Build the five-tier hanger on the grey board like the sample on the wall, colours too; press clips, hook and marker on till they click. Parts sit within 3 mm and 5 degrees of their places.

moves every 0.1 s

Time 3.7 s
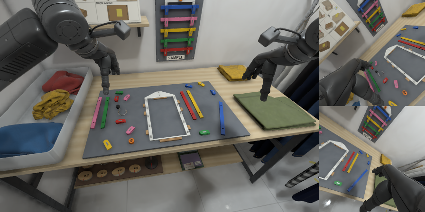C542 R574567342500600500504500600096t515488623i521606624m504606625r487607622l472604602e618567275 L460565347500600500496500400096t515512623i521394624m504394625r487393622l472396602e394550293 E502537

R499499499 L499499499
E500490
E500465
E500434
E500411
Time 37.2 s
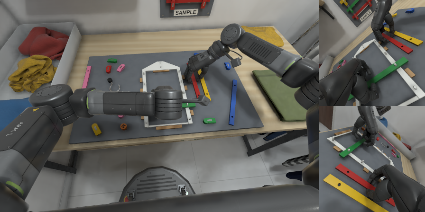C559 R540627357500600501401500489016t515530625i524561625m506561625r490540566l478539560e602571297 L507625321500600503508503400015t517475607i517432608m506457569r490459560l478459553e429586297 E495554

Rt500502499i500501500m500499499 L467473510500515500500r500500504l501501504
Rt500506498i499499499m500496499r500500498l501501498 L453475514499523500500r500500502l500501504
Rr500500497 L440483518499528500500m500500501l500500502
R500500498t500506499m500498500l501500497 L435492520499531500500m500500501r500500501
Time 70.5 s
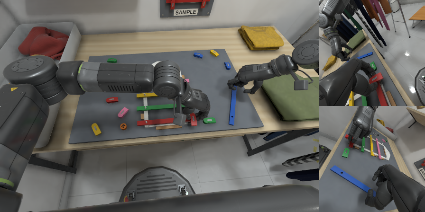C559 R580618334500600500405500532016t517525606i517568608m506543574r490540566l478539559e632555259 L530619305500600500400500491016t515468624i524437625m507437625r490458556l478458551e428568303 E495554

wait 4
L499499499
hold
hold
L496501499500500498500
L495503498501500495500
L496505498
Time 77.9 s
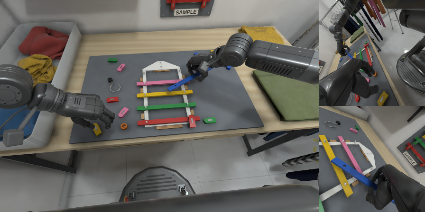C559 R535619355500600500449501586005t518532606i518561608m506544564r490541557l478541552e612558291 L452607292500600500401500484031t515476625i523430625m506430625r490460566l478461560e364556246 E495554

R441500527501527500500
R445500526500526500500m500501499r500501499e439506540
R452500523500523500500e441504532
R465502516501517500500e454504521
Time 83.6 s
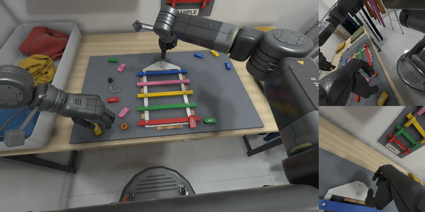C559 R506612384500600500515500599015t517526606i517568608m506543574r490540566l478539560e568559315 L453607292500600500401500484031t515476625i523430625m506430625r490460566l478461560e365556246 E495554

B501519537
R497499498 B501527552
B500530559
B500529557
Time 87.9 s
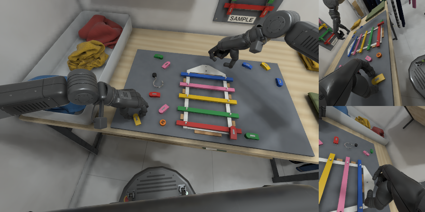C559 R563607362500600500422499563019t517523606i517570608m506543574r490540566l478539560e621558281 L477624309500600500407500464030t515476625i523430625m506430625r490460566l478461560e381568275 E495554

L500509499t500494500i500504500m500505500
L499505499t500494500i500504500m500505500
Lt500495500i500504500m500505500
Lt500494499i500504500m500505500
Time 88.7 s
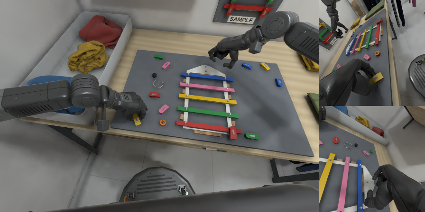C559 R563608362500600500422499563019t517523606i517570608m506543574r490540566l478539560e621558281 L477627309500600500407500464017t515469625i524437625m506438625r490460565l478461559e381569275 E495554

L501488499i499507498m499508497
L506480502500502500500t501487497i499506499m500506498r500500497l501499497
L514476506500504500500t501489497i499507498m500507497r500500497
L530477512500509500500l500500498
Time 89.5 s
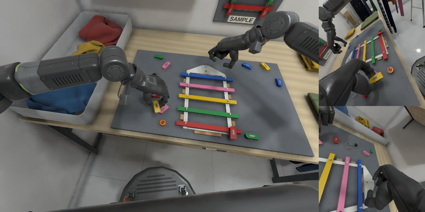C559 R563608362500600500422499563019t517523606i517570608m506543574r490540566l478539560e621558281 L500616319499600499401499486016t515468625i523436625m506438625r490460559l479460553e402565293 E495554

L560498525501517499500t501482494i499508497e566504529
L556498524501516499500r499499499l500499498e565506521
L550500521501514499500t501483494e561505515
L537502516501510499500m499509496
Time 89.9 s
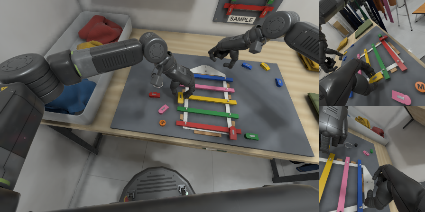C559 R563607362500600500422499563019t517523606i517570608m506543574r490540566l478539560e621558281 L523616329500600499400500509015t515467624i523436625m506437625r490459557l478458551e428567303 E495554

L522505510501506500500r500499499
L509506504501503500500
L502506501t501486496i499507498m500508497r500498499
L499505500t501489497i499506499m500506498
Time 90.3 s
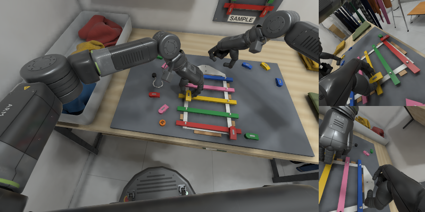C559 R562607361500600500422499563019t517523606i517570608m506543574r490540566l478539560e621558280 L529618332500600500401500515015t515467624i523436625m506438625r490458556l478458551e436568304 E495554

hold
hold
hold
Rt500499501i500501502m500500501
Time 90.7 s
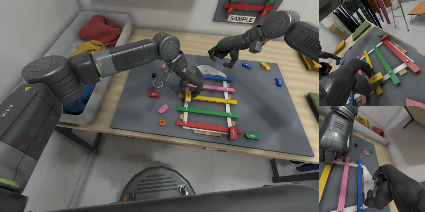C559 R562607361499600500422499563019t517523606i517570608m506543574r490540566l478539560e621558281 L529619332500600500401500515016t515468624i523436625m506437625r490457556l478458551e436569303 E495554

Rt501495508i500508510m499501511
Rt500483516i501522516m498511532
Rt500472516i504528514m499540547
Rt500471509i506525506m501560538
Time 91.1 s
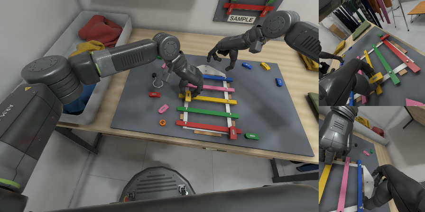C559 R562607361499600500422499563064t517502624i519597626m504565617r490540566l478539560e621558281 L529619332500600500401500514016t515468624i523436625m506437625r490457556l478458551e436569303 E495554

Rt498481501i506513500m502548518
Rt498491499i504505499m502529503
hold
Rm500505500
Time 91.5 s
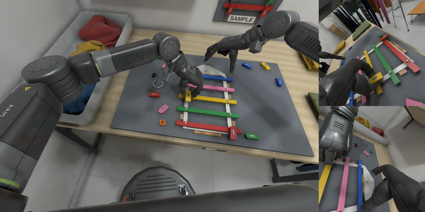C559 R562607361499600500422499563096t515488623i524605624m507606626r490540566l478539560e621558281 L529619332500600500401500514016t515468624i523436625m506437625r490457556l478458551e436569303 E495554

hold
Rt500505501i500494501m500495500 L498500499500501497500
Rt499511501i500488501m500489500 L497501499499504493500
Rt499515501i500488501m500489500 L496501499499505492500
Rt500513501i500489500m500489500 L497501499499504493500
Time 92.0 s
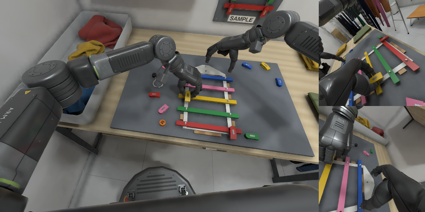C559 R562607361499600500422499563082t515498624i524594626m507597626r490540566l478539560e621558281 L528620332507600499402507518016t515468624i523436625m506437625r490457556l478458551e434572302 E495554

Rt500512500i500489500m500488500 L498501499
Rt500512500i500490500m500488500 L499504499500501498500
Rt500511500i500490500m500488500 L499504499
Rt500511500i500489500m500488500 L499504499
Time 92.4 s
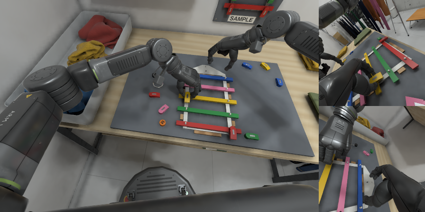C559 R562607361499600500422499563055t515513625i524582626m506583626r490540566l478539560e621558281 L528621332511599499403511520016t515468624i523436625m506437625r490457556l478458551e433575302 E495554

Rt500510500i500488500m500488500 L499502499
Rt500508500i500494500m500494500
Rt500503500i500496500m500495500
Ri500498499
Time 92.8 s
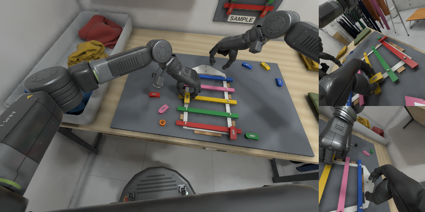C559 R562607361499600500422499563035t515522625i524572626m506572626r490540566l478539560e621558280 L528622332511599499403511520016t515468624i523436625m506437625r490457556l478458551e433575302 E495554

Rt500504499i499496499m500495499r500500499l501500499
Rt500501500i500499500m500499500r499500500l501500500 Lt500492498i500505498m500505498
Rm500501500 Lt500497499i500502499m500502499
Rm500502500r500500501 L499498499t500501500i500499500m500499500
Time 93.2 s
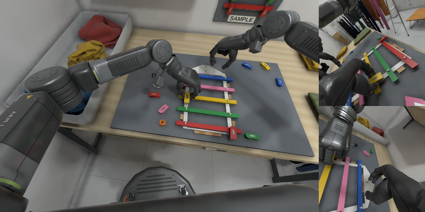C559 R562607361499600500422499563031t515524624i524570625m506569625r490540566l479539559e621558280 L528622332511599499403511520017t514468625i523436625m506437626r490457556l478458551e433575302 E495554

Ri500501500 Lt500501500i500498500m500499500
Lt500501500i500498500m500498500
Lt500502500i500497500m500498500
Lt500506500i500495501m500494500r500501501l500501501
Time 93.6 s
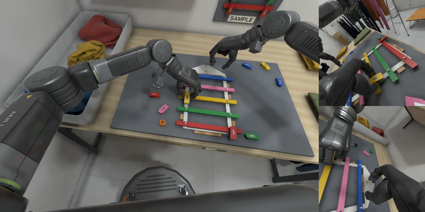C559 R562607361500600500422499563032t515523625i524570625m506571625r490540566l479539560e621558281 L528622332511599499403511520021t514470625i523434625m506435626r490457556l478458551e433575302 E495554

Lt501507500i500495500r500500503
Li500497500r500501504l500501504
Lr500502507l501503505
Ll501502506
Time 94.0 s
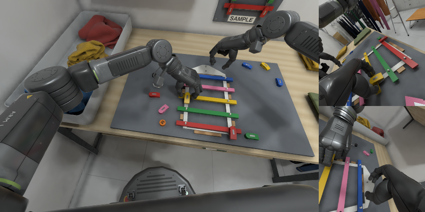C559 R562607361499600500422499563032t515523625i524571625m506571625r490540566l479539560e621558281 L528622332511599499403511520032t515477625i523429625m506430626r490458560l478460554e433575302 E495554

Lr500500503l501501504
L499496499r500500502l500499503
L499493499r500500502l500500502
L501489499500500501500
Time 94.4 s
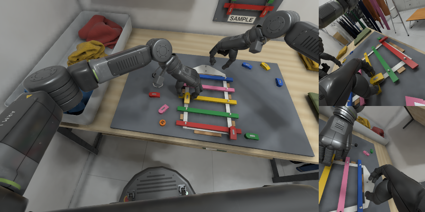C559 R562607361499600500422499563032t515523625i524571625m506571625r490540566l479539560e621558280 L528621332511599499403511520033t515477625i523429625m506430626r490459565l478461559e433575302 E495554

L506489499500500503500r500501501
L513490499501500505500r500501501
L518494499501500507500
L517499499501500507500
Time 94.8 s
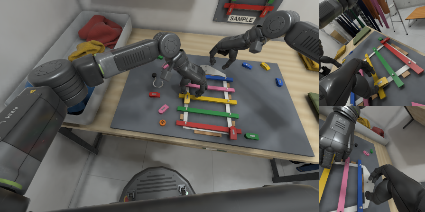C559 R562607361500600500422499563032t515523625i524571625m506571625r490540566l479539560e621558280 L532618332506600499402506520033t515477625i523429625m506430626r490460566l478461559e440571303 E495554

L511503500501500504500
L504507499
L500509499e504501500
L499511499e503502499
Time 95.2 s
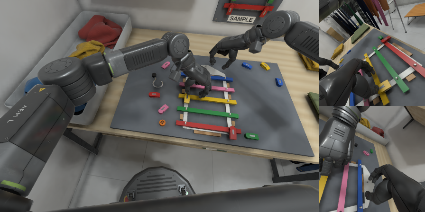C559 R562607362500600500422499563032t515523625i524571625m506571625r490540566l479539560e621558281 L536619332501600500402501520033t515477624i523429625m506430626r490460566l478461559e444570304 E495554

L499514499t500499500e503506499
L499516499
L498515499500500500500t499499500
hold
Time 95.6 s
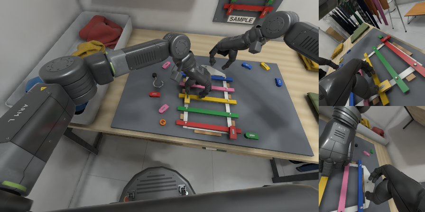C559 R563607362500600501422499563032t515523625i524571625m506571625r490540566l479539560e621558282 L536620333500600500402500520033t516478624i523429625m506430626r490460566l478461559e446569305 E495554

Lt499499501
hold
L498513499t499498501
L498504499
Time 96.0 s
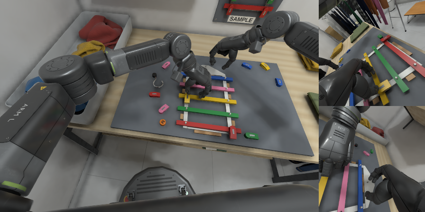C559 R563607362500600501422499563032t515523625i524571625m506571625r490540566l479539560e621558282 L536620333498600501402498520033t515477624i523429625m506430626r490460566l478461559e446569305 E495554

R498499501500501500500 L497494499t499498501
R493499504500504500500 L491489498499498498500
R484500508500509499500 L482485495500494498500
R469501514500517499500e486496518 L465486490500488499500t500501500
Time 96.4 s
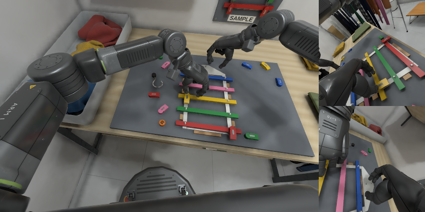C559 R558608364500600500428500569032t515523625i524571625m506571625r490540566l479539560e619558282 L531616331499600500401499515031t514476625i523429625m506430626r490460566l478461559e440567304 E495554

R456503522500525499500e476495529 L451486486500483499500
R446505529500531500500 L439488485500479499500
R442506532500534500500 L435491484500477500500e429486480
R441506534501535500500 L433493483500476500500e431485473
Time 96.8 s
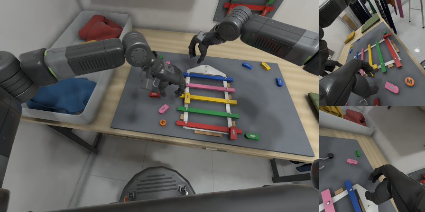C559 R538610376500600499463501593032t515523625i524571625m506571625r490540566l479539560e606557296 L507612325500600501401500485032t514477625i523429625m506430626r490460566l478461559e413563299 E495554

R440506534501536499500 L434493481499476500500
R441507533501536499500 L433494481499476500500
R440506533501536500500 L433493482499475500500
R447506530501532500500 L436493483500477500500
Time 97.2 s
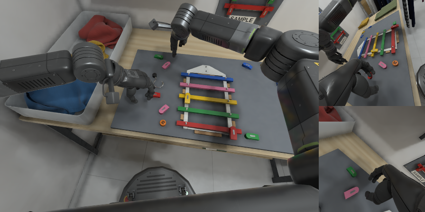C559 R514613390500600500511501599032t515523625i524571625m506571625r490540566l479539560e577558312 L481610318501600500412501452032t514477625i523429625m506430626r490460566l478461559e388560283 E495554

R453505526501529499500 L440494484499478501500e456492452
R466508518500522499500 L443494485499479501500e463491451
R477511511500515500500 L446494486499480501500
R491511506500508500500 L456495488500484501500
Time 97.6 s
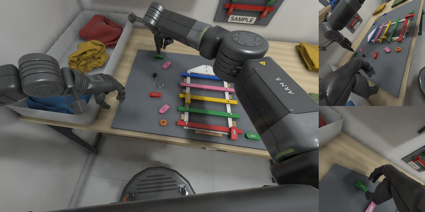C559 R502617397500600499538501593032t515523625i524571625m506571625r490540566l479539560e547560315 L458607313500600500429500429032t514477625i523429625m506430626r490460566l478461559e372557263 E495554

R498507501501503500500 L472497492500489501500
R502504500 L487498496
L496499498500498500500
hold
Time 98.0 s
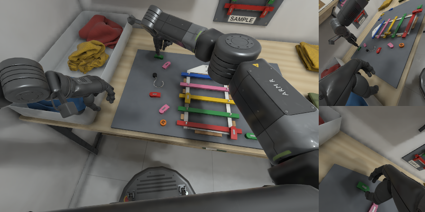C559 R501618398500600500539500592032t515523625i524571625m506571625r490540566l479539560e544562314 L452607312500600500435500424032t514477625i523429625m506430626r490460566l478461559e368556254 E495554

hold
hold
hold
hold
R502499499 L503499500
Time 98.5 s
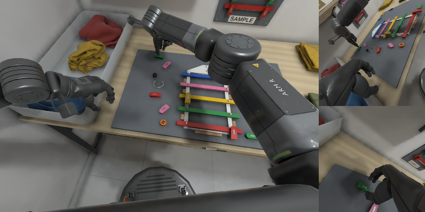C559 R501618398500600500539500592032t515523625i524571625m506571625r490540566l479539560e544562314 L452607311500600500435501424032t514477625i523429625m506430626r490460566l478461559e368556254 E495554

R503499499
hold
hold
hold
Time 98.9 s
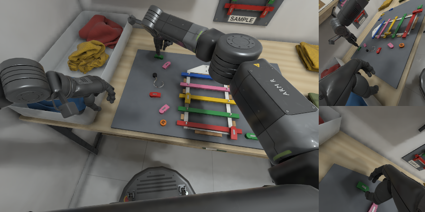C559 R502618398500600500539500592032t515523625i524571625m506571625r490540566l479539560e544562314 L452607312500600500435500424032t514477625i523429625m506430626r490460566l478461559e368556255 E495554

R500504498
R500510497500499501500
R500516498
R501517499t500504500i500497500m500497500
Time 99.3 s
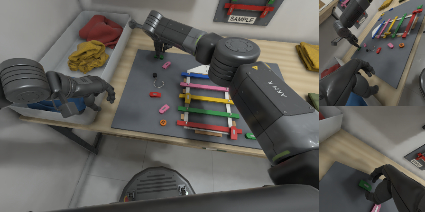C559 R502623397499600500538500592032t515523625i524571625m506571625r490540566l479539560e544564314 L452607312500600500435500424032t514477625i523429625m506430626r490460566l478461559e368556255 E495554

R501514499t500506500i500495500m500495500
R502508499t500506500i500495500
R501503499t500505500i500494500m500495500
Rt500505500i500494500m500495500
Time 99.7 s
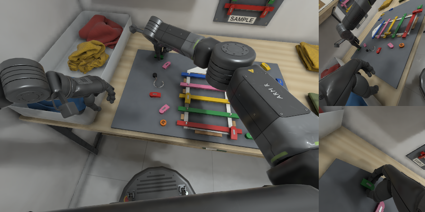C559 R501626397500600500538500592020t515529625i524564626m506565625r490540566l479539560e543566314 L452607312500600500435500424032t514477625i523429625m506430626r490460566l478461559e368556255 E495554

Rt500505500i500494500m500495500
Rt500502500i500499500m500499500
R501500499t501508498i499496499m500498499r500500499l500500499
R501499499t502514495i499494497m499495497r500500497l500500498
R501495499t502519493i498491496m499492496l501500497
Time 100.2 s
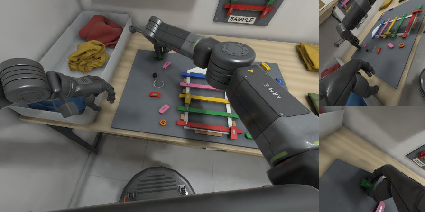C559 R501626397499600500538501592016t515531624i524562625m506563625r490540564l479539558e543566314 L452607312500600500435500424032t514477625i523429625m506430626r490460566l478461559e368556255 E495554

R502489499500499499500r500500497
R503480495500497499500i498490497m500491497r500500497l501500497e513486503
R505475488500493500500r500500497
R509478477500486500500m500492497r500500497l500500498
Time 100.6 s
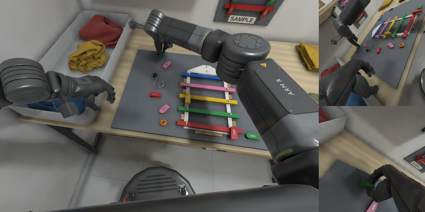C559 R503619394500600500532500595016t515532624i523562625m506563625r491540561l480539555e549562315 L452607312500600500435501424032t514477625i523429625m506430626r490460566l478461559e368556254 E495554

R512484467500479500500r500500497l500500498
R515490458500474500500
R517494448499467501500i499490497r500501497l500501498e570495487
R520498439499462501500e573496480
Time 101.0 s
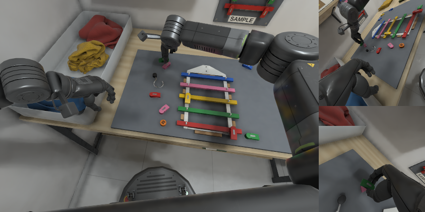C559 R508616377500600500492500600016t515532624i524562625m506563625r491540558l479540553e575559313 L452607312500600500435501424032t514477625i523429625m506430626r490460566l478461559e368556254 E495554

R522499434499458500500e570497474
R522500432499457500500t501517495r499501499l500501499e564498469
R522499432499457500500e557495466
R521499433499457501500e550494465
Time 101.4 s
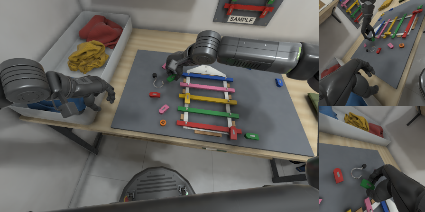C559 R516616353501600501444500583016t514531624i524562625m506563625r490541557l479541552e601558301 L452607312500600500435501424032t514477625i523429625m506430626r490460566l478461559e367556255 E495554

R521499433499457501500r500502499l500501499
R521499434499457500500
R519499438499460500500
R516500447499466501500
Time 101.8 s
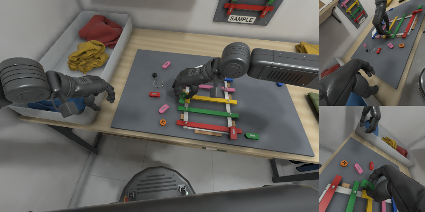C559 R524616324501600501406500534016t514531624i524562625m506563625r490543556l478542551e616556287 L452607312500600500435500424032t514477625i523429625m506430626r490460566l478461559e367556255 E495554

R512503462499475501500
R508505477499484500500
R503507490499492500500
R501507497
